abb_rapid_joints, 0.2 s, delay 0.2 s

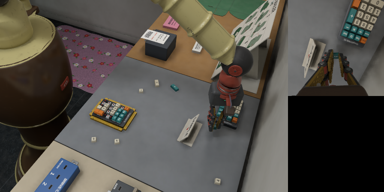R joints 3 56 21 51 0 52 -105, 801 -42 53, 0 0 -100, 98 20 0, 15. Torso joints 290. Base. Camera 708 -622 779, -18 65 -74, 96 27 0
MoveAbsJ [3.2,55.8,21.3,50.6,0.1,52.1,-104.7], vmax, fine, tool0;
g_MoveTo 14.6;
Set_torso [290.3];
Set_base [0.0,0.0,0.0];

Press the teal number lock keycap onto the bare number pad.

MoveAbsJ [3.4,40.1,27.7,65.4,-0.2,46.6,-74.6], vmax, fine, tool0;
g_MoveTo 10.0;
Set_base [-0.1,-0.2,0.0];
